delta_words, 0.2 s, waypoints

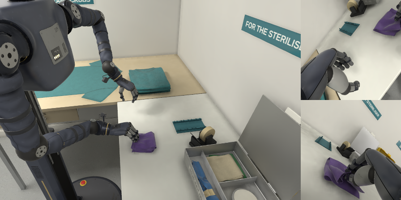R -81 717 735, 66 75 -2, 75 -66 -1, 0, tips 14 36 126, 21 51 126, 4 50 127, -12 47 122, -27 49 110. L -139 658 984, 0 100 0, -98 0 22, 45, tips 15 -17 124, 21 -77 125, 4 -76 125, -12 -77 121, -28 -80 109. Base. Camera 1611, -1 56 83, 100 1 0

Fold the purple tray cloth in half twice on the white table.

R left 2 down 5 away 2t501513496i499492498m500496498 L right 0 close 1t500499500i500500500m500500500r500500500l500500500 B500500500
